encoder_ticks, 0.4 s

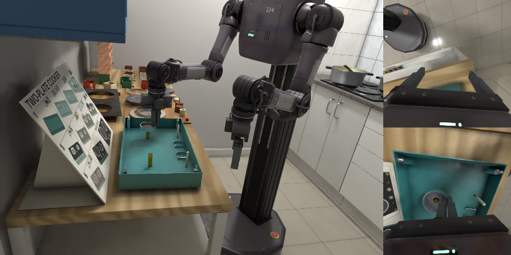R joints 25 -8 -15 73 -5 -99 -56, 560 -70 74, 0 0 -100, -97 23 0, 3. L joints 9 1 10 100 -1 -109 -55, 483 297 105, 0 0 -100, 71 71 0, 110. Torso joints 866. Base. Camera 1041 790 496, -56 -73 -40, -81 57 10
2338,1957,1882,2874,1995,919,1416,3,2153,2063,2163,3188,2039,805,1427,110,866,0,0,2048

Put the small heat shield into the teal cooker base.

2333,1962,1878,2824,1993,976,1419,0,2153,2063,2163,3188,2039,805,1427,110,866,0,0,2048
